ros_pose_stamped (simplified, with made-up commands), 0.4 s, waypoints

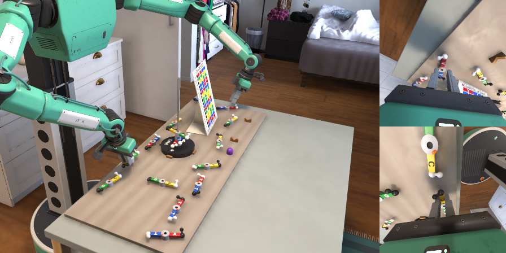R 410 -209 45, 0 37 -93, -100 -1 0, 11. L 595 446 65, -32 -19 -93, 51 -86 -1, 21. Base. Camera 1040 -1094 770, -35 81 -48, 91 41 3
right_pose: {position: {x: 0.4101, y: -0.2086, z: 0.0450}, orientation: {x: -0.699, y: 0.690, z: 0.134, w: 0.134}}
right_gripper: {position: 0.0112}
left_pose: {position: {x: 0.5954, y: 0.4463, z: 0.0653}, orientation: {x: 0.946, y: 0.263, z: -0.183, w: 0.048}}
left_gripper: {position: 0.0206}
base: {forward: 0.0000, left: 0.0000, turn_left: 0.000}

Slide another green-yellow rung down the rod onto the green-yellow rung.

right_pose: {position: {x: 0.4299, y: -0.1614, z: 0.1945}, orientation: {x: -0.550, y: 0.813, z: 0.108, w: 0.157}}
right_gripper: {position: 0.0002}
left_pose: {position: {x: 0.5953, y: 0.4465, z: 0.0653}, orientation: {x: 0.946, y: 0.263, z: -0.183, w: 0.048}}
